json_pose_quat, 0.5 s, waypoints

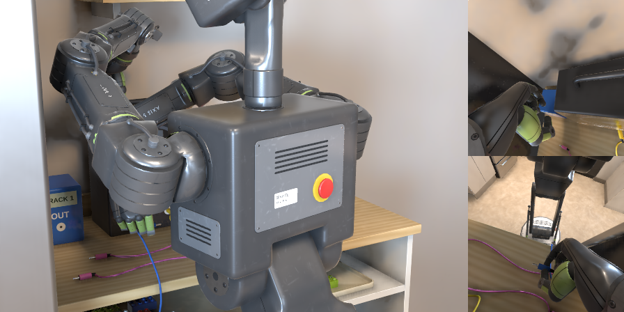R 402 -17 88, 24 -41 -88, -88 28 -38, 1, tips 18 34 107, 19 54 109, 7 45 63, -10 43 56, -22 42 51. L 605 -52 317, 0 -4 -100, -93 -38 1, 11, tips 17 -28 106, 18 -66 108, 6 -44 75, -10 -40 66, -21 -39 60. Base. Camera -813 782 627, 73 -63 -25, -65 -76 0
{"right": {"position": [0.402, -0.017, 0.088], "rotation": [0.017, 0.546, -0.801, 0.246], "gripper": 0.001, "thumb": [0.018, 0.034, 0.107], "index": [0.019, 0.054, 0.109], "middle": [0.007, 0.045, 0.063], "ring": [-0.010, 0.043, 0.056], "little": [-0.022, 0.042, 0.051]}, "left": {"position": [0.605, -0.052, 0.317], "rotation": [0.016, 0.830, -0.557, 0.012], "gripper": 0.011, "thumb": [0.017, -0.028, 0.106], "index": [0.018, -0.066, 0.108], "middle": [0.006, -0.044, 0.075], "ring": [-0.010, -0.040, 0.066], "little": [-0.021, -0.039, 0.060]}, "base": [0.000, 0.000, 0.000]}

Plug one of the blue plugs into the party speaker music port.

{"right": {"position": [0.402, -0.017, 0.089], "gripper": 0.000, "thumb": [0.020, 0.048, 0.099], "index": [0.022, 0.039, 0.099], "middle": [0.007, 0.045, 0.062], "little": [-0.022, 0.043, 0.050]}, "left": {"position": [0.604, -0.052, 0.317], "thumb": [0.017, -0.027, 0.107], "index": [0.017, -0.067, 0.107], "ring": [-0.010, -0.041, 0.065]}}
